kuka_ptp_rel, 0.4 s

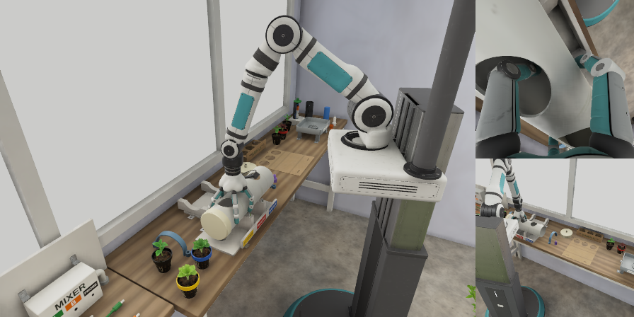R joints -3 44 117 9 18 -77, 504 40 96, 1 5 -100, 30 95 5, 146, tips 0 -49 147, 59 -20 148, 60 77 143, -60 76 143, -59 -21 148. Torso joints 874. Base. Camera 256 979 785, 21 -87 -44, -98 -22 -3

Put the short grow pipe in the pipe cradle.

PTP_REL {A1 0.00, A2 0.02, A3 -0.05, A4 -0.04, A5 0.04, A6 0.04}
GRIP(158.1)
SET_index({index_x 44.7, index_y -16.7, index_z -0.4})
SET_middle({middle_x 42.2, middle_y 31.0, middle_z -23.1})
SET_ring({ring_x -43.2, ring_y 29.8, ring_z -22.7})
SET_little({little_x -45.3, little_y -17.0, little_z -0.2})
